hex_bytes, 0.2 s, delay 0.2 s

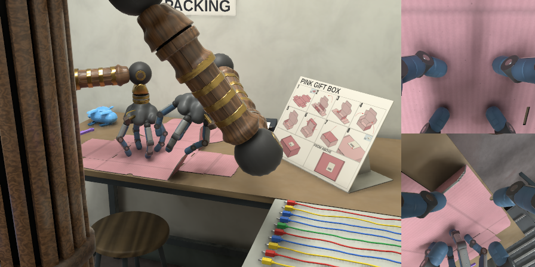R -88 504 1424, -50 86 11, -84 -51 19, 85, tips 0 -50 178, 55 0 179, 0 54 179, -54 0 179. L -216 606 1621, -1 100 0, -91 -1 -42, 85, tips 0 54 178, 49 0 177, 0 -51 177, -49 0 177. Base. Camera 626, 0 32 95, 100 1 0

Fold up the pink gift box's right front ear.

7E28B58CD8008008008F78007CA8178008008008008008008008008007FE8057FE8008008008CD80080C8098008008008008008007F47FE800800800800
